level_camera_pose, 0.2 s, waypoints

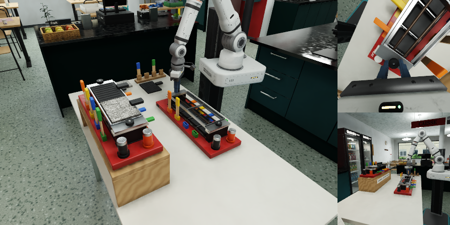R 47 595 1125, 0 100 -1, -32 -1 -95, 29. Base. Camera 719, 0 56 83, 100 0 0
R512649531500600499468499405029 B500500500

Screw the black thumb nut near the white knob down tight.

R511649531500600500405500468023
